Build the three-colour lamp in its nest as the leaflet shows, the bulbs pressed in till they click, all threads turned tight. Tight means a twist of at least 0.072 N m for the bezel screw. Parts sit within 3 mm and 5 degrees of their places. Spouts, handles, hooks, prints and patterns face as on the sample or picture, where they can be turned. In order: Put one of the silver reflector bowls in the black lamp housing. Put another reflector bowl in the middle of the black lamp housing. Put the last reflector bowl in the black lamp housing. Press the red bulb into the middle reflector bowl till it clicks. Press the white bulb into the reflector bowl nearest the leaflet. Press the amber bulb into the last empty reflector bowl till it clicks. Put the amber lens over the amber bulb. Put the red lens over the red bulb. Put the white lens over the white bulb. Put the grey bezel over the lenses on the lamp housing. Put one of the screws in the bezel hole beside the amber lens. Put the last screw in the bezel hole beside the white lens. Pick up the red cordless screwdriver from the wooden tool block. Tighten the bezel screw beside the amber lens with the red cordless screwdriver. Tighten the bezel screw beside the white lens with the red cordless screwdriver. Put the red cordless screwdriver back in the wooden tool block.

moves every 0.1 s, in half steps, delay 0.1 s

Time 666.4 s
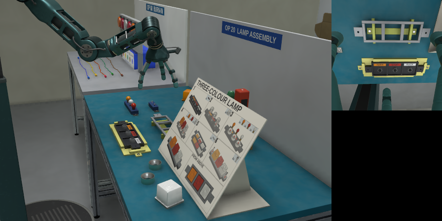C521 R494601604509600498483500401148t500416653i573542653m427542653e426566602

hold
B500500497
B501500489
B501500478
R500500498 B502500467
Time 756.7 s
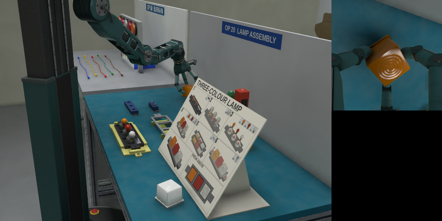C521 R530634697533593483500482402056t500462652i530517651m468519652e470584635

R480472390501522503500m523486491
R478476379501524503500m523486491
R477480376499524502500
R476484375499524502500
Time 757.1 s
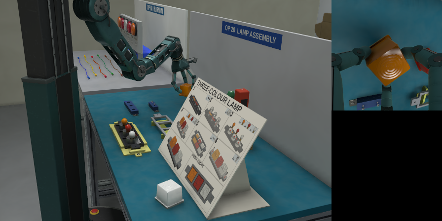C521 R524628669528594479482483403057t500462652i530517651m468519652e464597620

R477486376499524502500t500517495i482491494m522486491
R477488373499524502500
R478490375499524502500i482491494m522486491
R478490375499524502500i482491494m522486491
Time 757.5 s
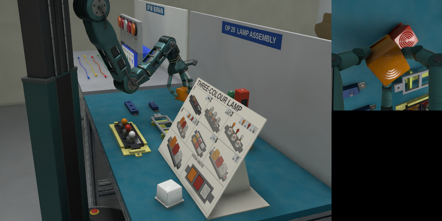C521 R520625645524594475468484407057t500462652i530517651m468519652e457604605

R478492375499524502500i482491494m522486491
R477494373499524502500i482491494m522486491
R477494373499524502500i482491494m522486491
R477494376501524503500i482491494m522485491
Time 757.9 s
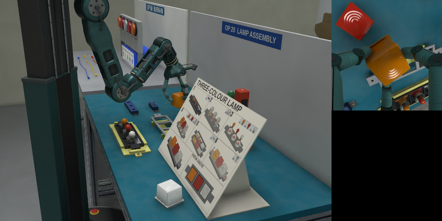C521 R514623617518594472452484414057t500462652i530517651m468519652e449608594

R478496375501524503500i482491494m522485491
R479498377499524502500i482491494m522485491
R481498393499520502500i482491494m521485491
R485498418500516500500i482492494m521485491
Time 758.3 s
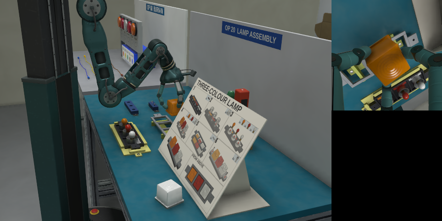C521 R509622591512595471438484423057t500462652i530517651m468519652e442609587

R492500454i482492494m521485491
R500500486i482492494m521485491
Ri482492494m521485491
Ri482492494m521485491
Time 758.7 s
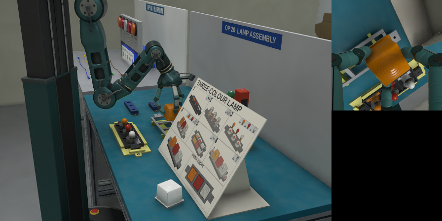C521 R507622582511595471434485427057t500462652i530517651m468519652e441610586

R500500500i482492494m521485490
Ri482492494m521484490
Ri482492494m521484490 B497500500
Ri481492494m522484491 B487500500
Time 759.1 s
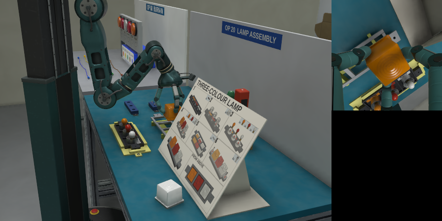C521 R507622582510595470434484427057t500462652i530517651m468519652e441610586

Ri481491494m522484490 B473500500
Ri481492494m522484490 B460500500
Ri481492494m522484490 B450500500
Ri481492494m522484490 B443500500
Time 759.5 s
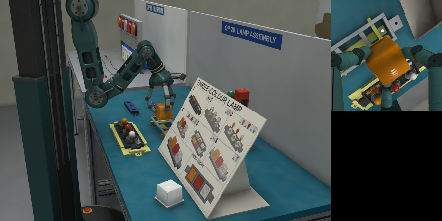C521 R492622587510595470434484427057t500462652i530517651m468519652e426610590

Ri481492494m522484490 B440500500
Ri481492494m522483490 B440500500
Ri482492494m522483490 B444500500
Ri482492494m522483490 B452500500
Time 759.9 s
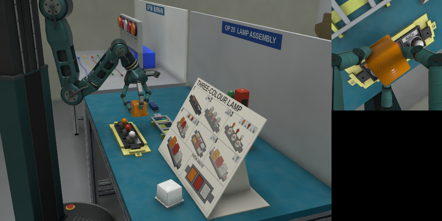C521 R467622594511595470434484427057t500462652i530517651m468519652e401610597

Ri482492494m522483490 B463500500
Ri482492494m522483490 B476500500
Ri482492495m522483490 B490500500
Ri482492495m522483490
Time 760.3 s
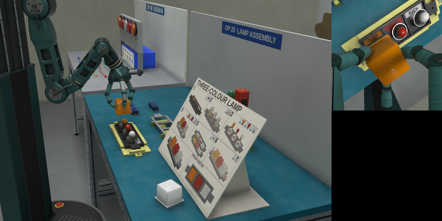C521 R455622597511595470434485427057t500462652i530517652m468519652e390610601

Ri482492495m522483490
Ri482493494m522483490
Ri483493494m520484491
Ri483493494m520484491
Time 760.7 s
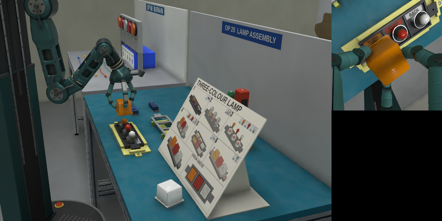C521 R456622597510595470434484427057t500462652i530517652m468519652e390610600

Rt499516495i484493495m520484491
Rt499516495i484494495m521484491
Rt499516495i484494495m521483490
Ri484494495m521483490
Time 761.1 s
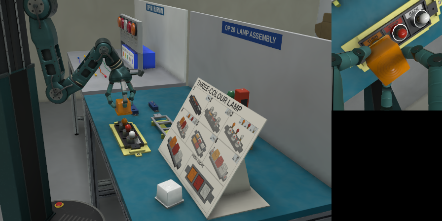C521 R456622597510595470434484427057t500462652i530517652m468519652e390610600

Rt499517495i483494495m522483490
R500508500t499517495i483494495m522483490
R503520499t499517495i483494495m522483490
R504524498t499517495i484494495m521483490
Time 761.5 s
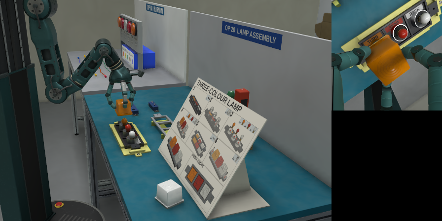C521 R456624597510595470434484427057t500462652i530517652m468518652e389610600

R501520498t499517495i484494495m521483490
R500512500t499517495i484494495m521483490
Rt499517495i484494495m521483490
Rt499517495i484494495m521483490
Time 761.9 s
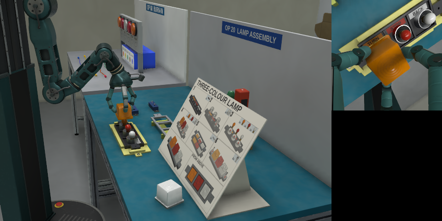C521 R457627597510595470434484427057t500462652i530517652m468519652e387610600

Rt499517495i484494495m521483490
R500502500t499517495i484494495m521483490
R500516500501500503500t499517495i484494495m521483490
R502534501500500507500t499517495i484494495m521483490
R503540499502500511500t499517495i484494495m521483490
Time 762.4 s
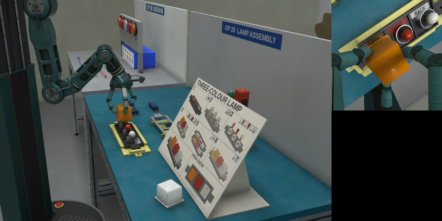C521 R457631597508595470434483427057t500462652i530517652m468519652e386610600

R503536499503500509500t499517495i484494495m521483490
R503528499t499517495i485495495m521483490
R500520500t499517495i485495495m521483490
R502512497500500500500t499517495i485495495m521483490
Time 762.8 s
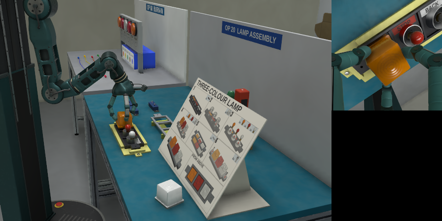C521 R457638597504596472435481427057t500462652i530518652m468518652e385610600

R508506496t499517495i484494496m522482490
R506506499497502493500t499518495i484494495m523482489
R499508502495500487500t499518495i483494495m523482489
R493508503495500487500i484494495m520483490
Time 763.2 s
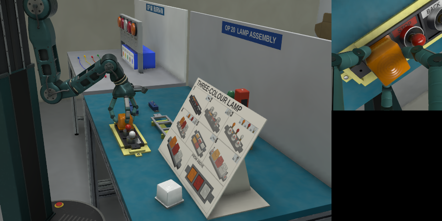C521 R458639596507595470434482427057t500462652i530517652m468519652e382610600

R493506503495500489500t499517495i484495496m520483491
R496504502t499517495i484495496m520483491
Rt499517495i485495496m521482490
Rt499517495i485495496m521482490
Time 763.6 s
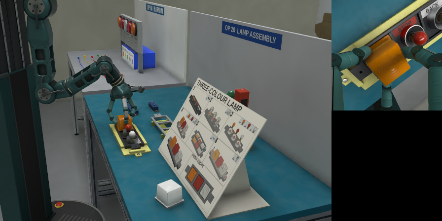C521 R457640597512594468433484427057t500462652i531518652m468519652e378610600

Rt499517495i485495496m520483491
Rt499514496i488496497m517487493
Rt500505499i495498499m506494498
Rt500499500i501500500m499500500
Rt500499500
Rt500498500i502501500m499501500
Rt500498500i502501500m499501500
Rt500495500i505503500m496502500
Rt500494500i507504500m494503500
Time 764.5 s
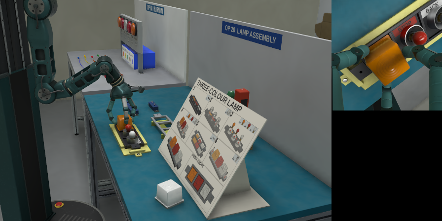C521 R457640597512594468433483427064t500458652i533519652m465520652e378610600

Rt500496500
Ri504503500
hold
R500488500
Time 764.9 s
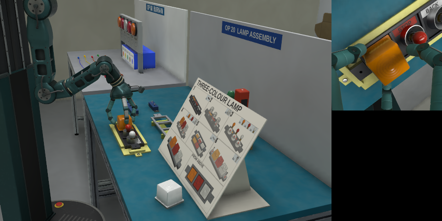C521 R457640597512594468433484427075t500454652i539523652m460523652e378610600

R500474500
R500454500
R502438501
R521434512502492494500
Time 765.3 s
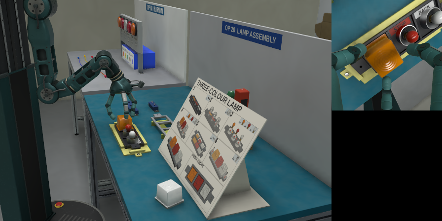C521 R457631597512594468433484427075t500454652i540523652m460523652e383610600

R543444526503480485500
R567460540506470473500
R586474551509464465500
R597486556510462463500
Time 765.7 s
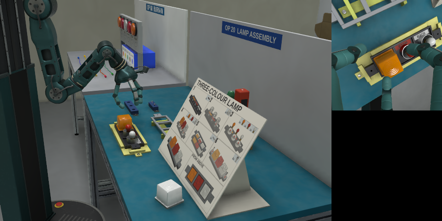C521 R471621605535591477448498415075t500454652i540523652m460523652e390610601

R601492558510464468500
R605498559506468480500
R607502560501474491500
R608506561494480506500
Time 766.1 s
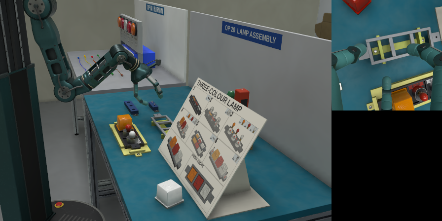C521 R494620618552585490470508405076t500454652i540523652m460523652e403607602

R607508563486484517500
R601508558482488524500
R592508553480492525500
R581510548483494522500
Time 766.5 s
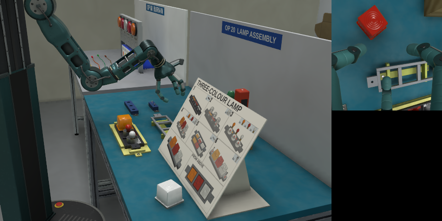C521 R518622632537591482479490403076t500454652i540523652m460523652e430594611

R569512541485492519500
R555512530491492513500
R542514521494494508500
R522522510498496503500
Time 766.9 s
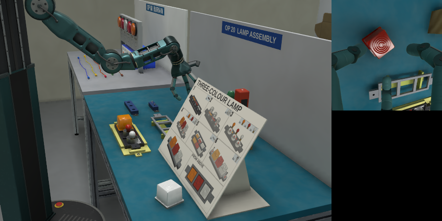C521 R528625638530593478485481403076t500454652i540523652m460523652e445579617

R508524503
R501516498
R501506498
hold
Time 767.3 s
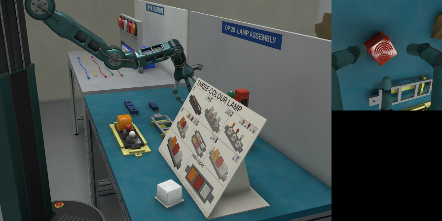C521 R529628638530593478486481403076t500454652i540523652m460523652e446578617

R500500500
R500502500
R501522498
R503546495
R506556492
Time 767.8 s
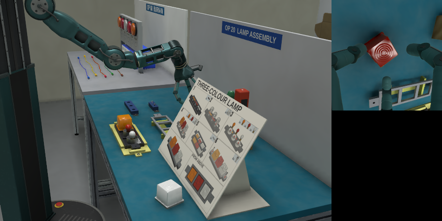C521 R530632638530593478486481403076t500454652i540523652m460523652e446578617

R507554493
R507544497
R504530498
R501516498
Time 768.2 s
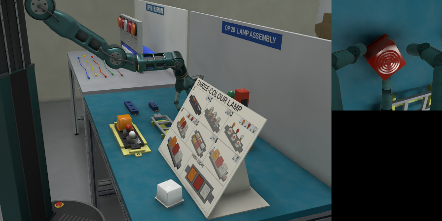C521 R531642637530593478486481403076t500454652i540523652m460523652e448576617

hold
hold
Rt500502500i498499500m502499500
Rt500508500i496498500m507496500
Rt500510500m509495500
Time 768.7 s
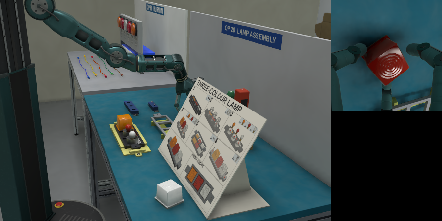C521 R531644636530593478486481403074t500454652i539523652m461523652e448575617

Rt500505500i496498500m504498500
Rt500499500i496498500m504498500
Ri496498500m499501500
Rt500501500i499500500m501500500
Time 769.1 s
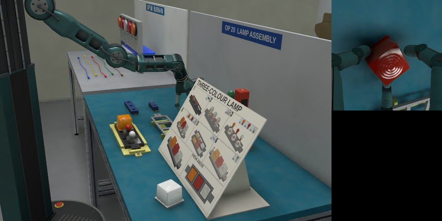C521 R531644636530593478486481403063t500459652i535520652m466520652e448575617

Rt500514497i486492496m515491496
Rt500527491i471483486m531482486
Rt500535485i462478477m541477476
R500498500t500530488i469482483m536479481
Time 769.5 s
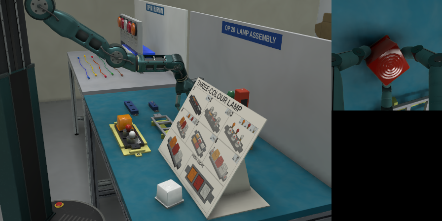C521 R531643636530593478486481403056t500462652i529517651m468519652e448575617

R498484499t500526491i475486489m531482486
R498468499t500523492i479488492m528484488
R490456486500504500500t500521493i481489493m526485489
R479452467500510500500t500520493i482490493m524485490
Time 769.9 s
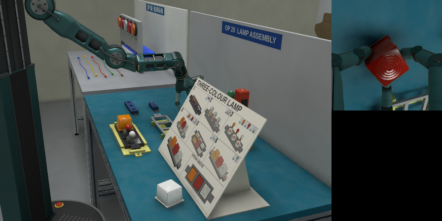C521 R531639636530593478486482403055t500462652i528516650m468519652e446578616

R464456439502516501500t500519494i483490494m523486491
R449460418502520501500m522486491
R438468405501522503500t500518494i484491494m522486491
R431474403501524503500m522486491
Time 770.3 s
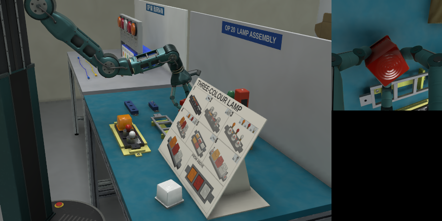C521 R522630622527593476474483405056t500462652i529517651m468519652e437589608

R424480405501524503500t500518495i484491495m522486492
R419482409501524503500m522486491
R413486417501522503500m522486491
R406488425501522503500i484491494m522486491
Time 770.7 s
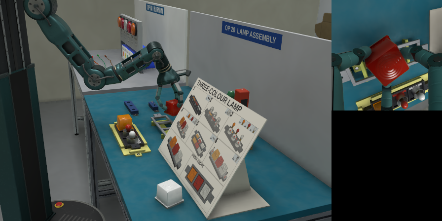C521 R505625602521594473458484411056t500462652i529517651m468519652e424599600

R399490432501524503500m521486492
R394492438502524501500t500517495i485492495m520486492
R392496446502522501500m520486492
R391500451502522504500i486492495m520486492
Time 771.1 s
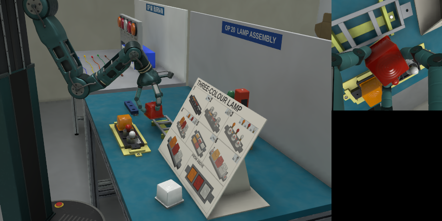C521 R482623587516594471444485419056t500462652i529517651m468519652e408606596

R406504461502520504500m519486492
R426510470501516503500m519486492
R458518484m519486492
R486524495499504502500m519486492
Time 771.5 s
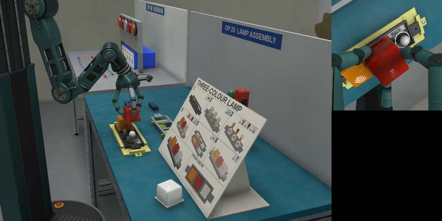C521 R463625579511595471434485427056t500462652i529517651m468519652e395609597

R498518499m519486492
Ri486493495m519486492
Rm519485492
Rm519485492
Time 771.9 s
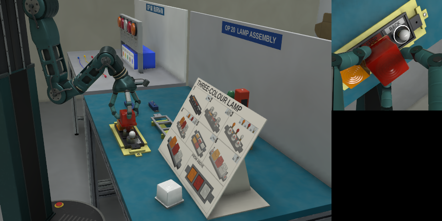C521 R462628579510595470433484427056t500462652i529517651m468519652e393609597

R500500500m519485492
R502514501502500497500m519485492
R502532504507500493500m519485492
R501538503510500492500m519485492
R500536500509498494500m519485492
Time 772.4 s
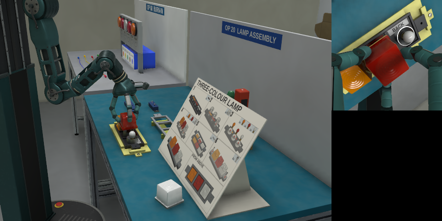C521 R463633580514596474433490427056t500462652i529517651m468519652e389610598

R498530499505500496500m519485492
R498520499m519484492
R498512496m519484492
R496504492i486493496m519484492
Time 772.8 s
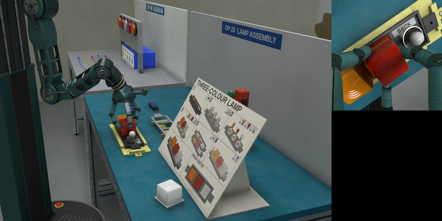C521 R463638579515596477433493427056t500462652i529517651m468519652e385610599

R498504496493500503500i486493496m519484492
R502508501487500505500i486493496m519484492
R504508505487500505500i486493495m518484492
R506508506491500503500i487493495m518484492
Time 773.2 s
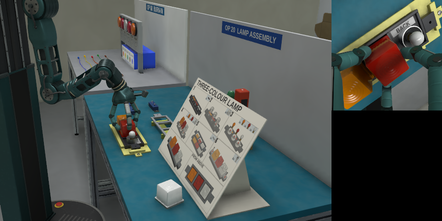C521 R463640579512594469433485427056t500462652i529517651m468519652e386610599

R504504505i487494496m518484492
R501500503499498502500t499516495i488494496m518484492
Ri488494496m518484492
R500500500500500500500i488494496m518484492
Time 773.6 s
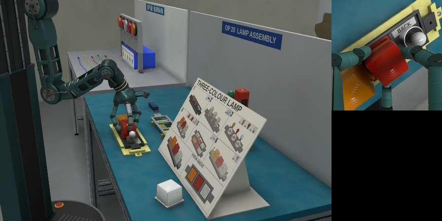C521 R463640580511594468433483427056t500462652i529517651m468519652e386610599

Rt499517495i487494496m518484492
R500500500t500514496i490495497m515487494
Rt500505499i496498499m506495498
Rt500499500i501500500m499500500
Rt500499500
Rt500498500i502501500m499501500
Rt500498500i502501500m499501500
Rt500495500i506503500m496502500
Rt500493500i509505501m493504500
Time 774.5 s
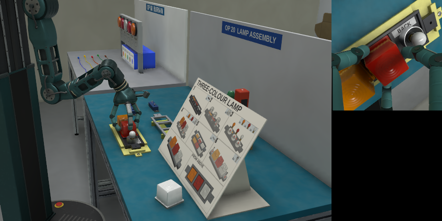C521 R463640580511594468433483427063t500458652i532519652m465520652e386610599

Rt500495500m494503500
hold
R500498500i503502500
R500488500
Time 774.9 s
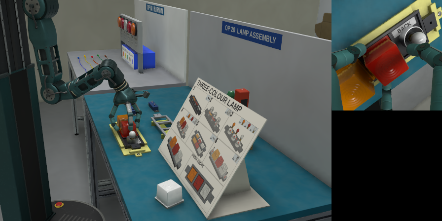C521 R463640580511594468433483427076t500453652i540523652m459523652e386610599

R500474500
R500454500
R501438496500502500500
R506444470504510491500
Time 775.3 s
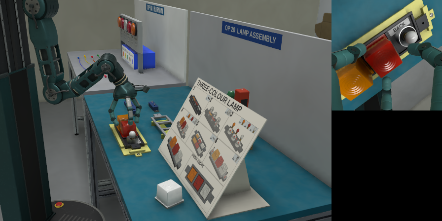C521 R463631579512594468433484428078t500453652i541524652m459524652e391610598

R511462437505518479500
R517476407503524466500
R519484392503528456500
R519490385501528452500
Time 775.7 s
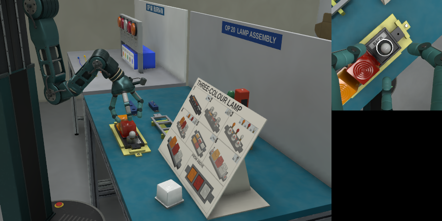C521 R467624561528591468420504440078t500453652i541524652m459524652e389610596

R522492382498530453500
R522494382499534458500
R524496381501536467500
R526498380507538478500
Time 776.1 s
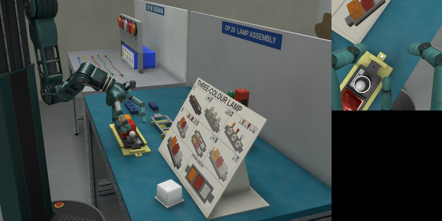C521 R472622535545579460413530461078t500453652i541524652m459524652e388610594

R528498379514540490500
R528496379523542501500
R528498379530542508500
R529500385534542513500
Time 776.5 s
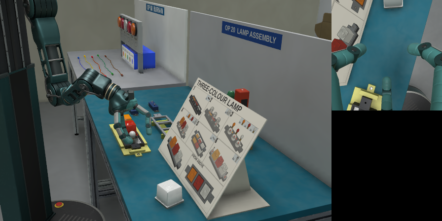C521 R478622506531587463406534499078t500453652i541524652m459524652e401604577

R528500386537540517500
R526498397535536516500
R524500407531532511500
R519506426522528507500
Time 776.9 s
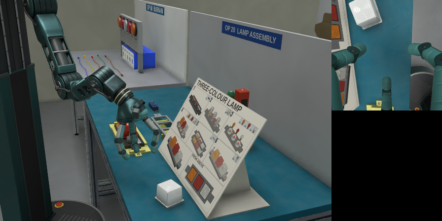C521 R482623484515597480407520531078t500453652i541524652m459524652e417587554

R514510447512520503500
R509516472506510502500
R504522491
R502516501
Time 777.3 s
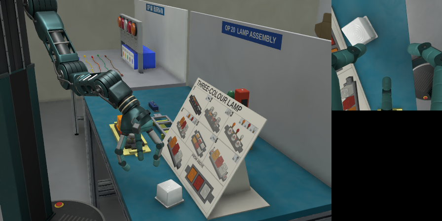C521 R484627479512598484409517538078t500453652i541524652m459524652e421579547

R501506503498502499500
hold
R500500500500500500500
hold
